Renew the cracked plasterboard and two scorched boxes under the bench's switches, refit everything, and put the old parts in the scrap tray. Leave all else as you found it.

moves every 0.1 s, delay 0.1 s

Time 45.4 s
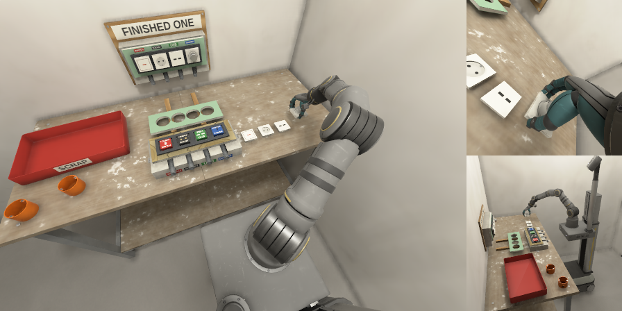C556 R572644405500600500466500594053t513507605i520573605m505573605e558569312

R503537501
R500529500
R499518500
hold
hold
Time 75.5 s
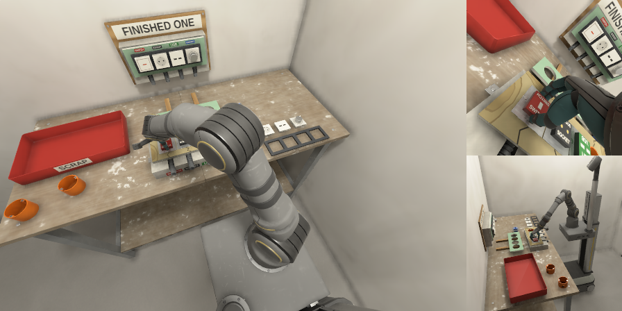C556 R434642361500600500467500594037t513514605i521564605m506564605e499556295

R501494500504499501500
R501493500504499502500
R501491500504500502500
R501495500503500501500
hold
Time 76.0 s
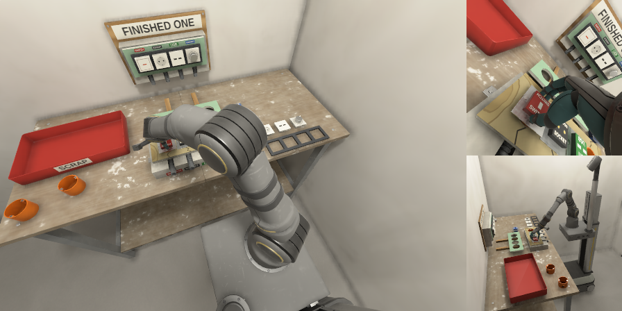C556 R434640361498600505466495594037t513515605i521564605m506564605e499555293

R501498500501500500500
hold
hold
hold
R501496501498500499500t506546478i497474492m498475490
R500492502496500499500t505540483i497478493m499479492
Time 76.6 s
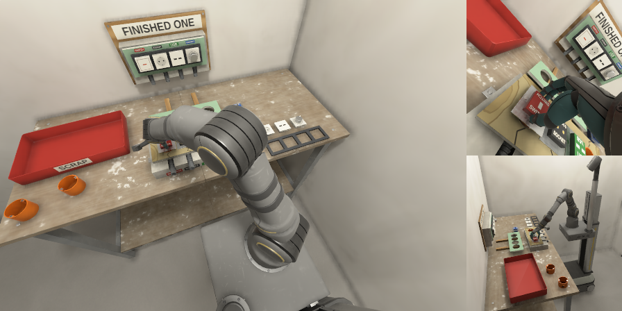C556 R434639361498600506466493594037t513515605i521564605m506564605e500555292

R500486502495500498500t504535487i497481495m499481494
R502483502495500499500t503532490i497482496m500483495
R509478505496500499500t503530491i498484496m499484495
R519475511t503528492i499485497m500485496
R534479520t502527493m500486496
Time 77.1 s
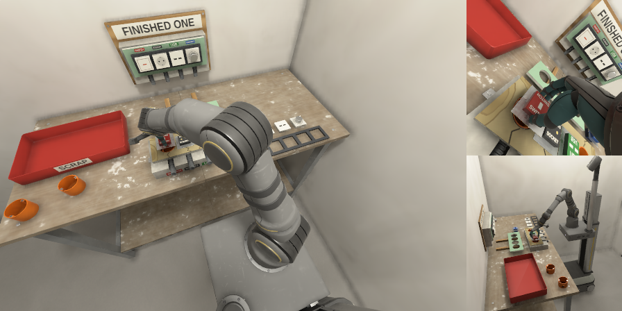C556 R434634361500600501466499594038t513514605i520564605m505564605e502554293

R547487527t502526493i499486497
R556495532t502525493m499487496
R559499535i498487497
R560500535t502525494
R560500535t501524494
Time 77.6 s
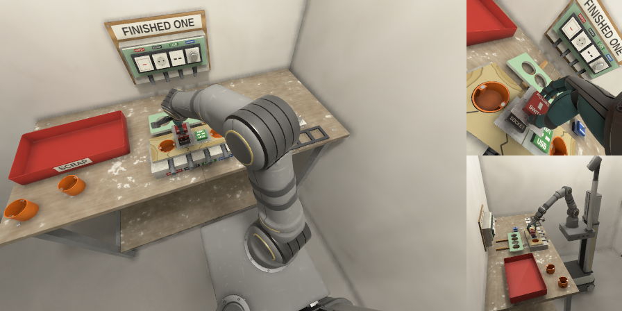C556 R452629372500600500466500594038t513513604i520564605m506564605e511551293

R560499534m500488497
R560499534i499488498
R560500534
R559500535
R559500535
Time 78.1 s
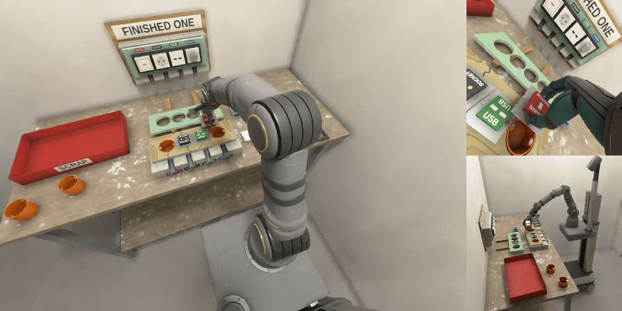C556 R477629386500600499466500594038t513513604i520564605m506564606e519551297

R559502534
R558507533
R556515532
R548527528
R538538522
